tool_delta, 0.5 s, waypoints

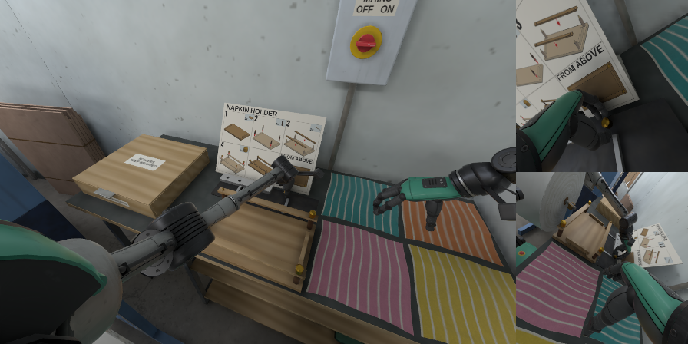R 359 432 324, 0 100 1, -89 0 46, 96, tips 15 -12 123, 21 106 124, 4 106 125, -13 107 122, -28 104 102. L 102 572 562, 1 100 0, -13 1 -99, 27, tips 14 -26 124, 24 -68 125, 6 -67 125, -10 -40 66, -21 -39 60. Base. Head 22 38. Camera 602, -1 65 76, 100 2 0

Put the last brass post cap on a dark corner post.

R499500500500500500500t500500500i500500500m500500500r500500500 L499500497500500500499t503500501m500500500l499500500 B500500500 E501499
